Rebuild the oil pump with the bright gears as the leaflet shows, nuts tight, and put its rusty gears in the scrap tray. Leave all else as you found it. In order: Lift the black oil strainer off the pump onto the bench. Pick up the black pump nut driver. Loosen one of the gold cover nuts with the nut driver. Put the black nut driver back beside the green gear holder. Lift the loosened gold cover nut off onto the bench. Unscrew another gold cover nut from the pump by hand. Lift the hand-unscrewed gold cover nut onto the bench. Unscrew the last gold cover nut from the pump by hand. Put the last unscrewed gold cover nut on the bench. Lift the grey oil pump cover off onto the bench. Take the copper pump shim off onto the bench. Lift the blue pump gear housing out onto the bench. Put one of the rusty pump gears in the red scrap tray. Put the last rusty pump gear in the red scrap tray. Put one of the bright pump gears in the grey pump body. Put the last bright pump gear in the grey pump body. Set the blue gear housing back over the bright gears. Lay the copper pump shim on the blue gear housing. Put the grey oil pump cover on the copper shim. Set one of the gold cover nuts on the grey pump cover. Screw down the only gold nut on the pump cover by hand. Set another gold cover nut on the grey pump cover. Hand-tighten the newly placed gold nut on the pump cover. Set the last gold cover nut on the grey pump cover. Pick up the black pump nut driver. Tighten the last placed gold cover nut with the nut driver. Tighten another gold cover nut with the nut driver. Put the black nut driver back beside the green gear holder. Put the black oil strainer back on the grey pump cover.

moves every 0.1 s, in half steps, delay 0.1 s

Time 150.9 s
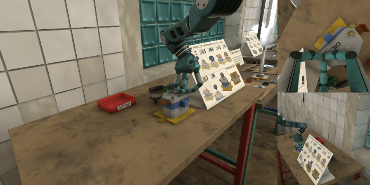C520 R546565416500600500419500559008t500488635i510506636m488507636e551485367

Rt500505497
R500500500500486500500t500505497i492495494m508495494
R500498500500446500500t500505498
R500498500500406500500m508496495
R500498500502388499500t500505497i491495494
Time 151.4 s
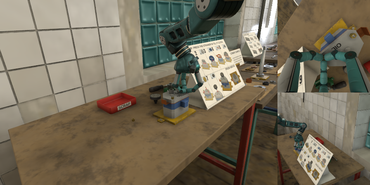C520 R546565416499600500407500538005t500490635i509505635m490506635e551492360

R500500500502384499500
R499500498500384500500
R500500500500398500500t500503498i494497496m505497497
R500500500502438499500t500501499i499499499m501499499
R499500498502488499500t500499500i501500500m499500500
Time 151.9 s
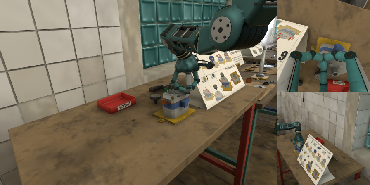C520 R546565416500600499415500447005t500489635i509505636m490506635e555506345

R499500498500548500500t500498500i501501500m499501500
R497502499498594501500t500498500i502501500m499501500
R498500501500614500500t500498500i502501500m498501500
R500500500500616500500t500498499i503502499m498501499
R500498500500616500500i502501499
